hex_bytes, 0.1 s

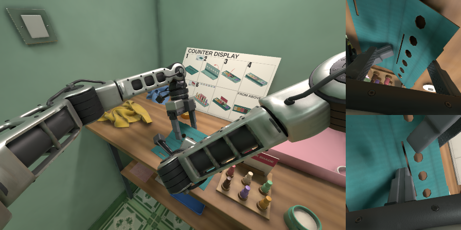R 57 382 318, 25 60 76, 45 -77 45, 0. L 51 342 376, 22 89 -41, 65 18 74, 87. Base. Camera 398, 0 58 81, 100 0 0

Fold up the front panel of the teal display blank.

8027FB7F1800800800FFA7ED7F37C77887F18103CF800800800
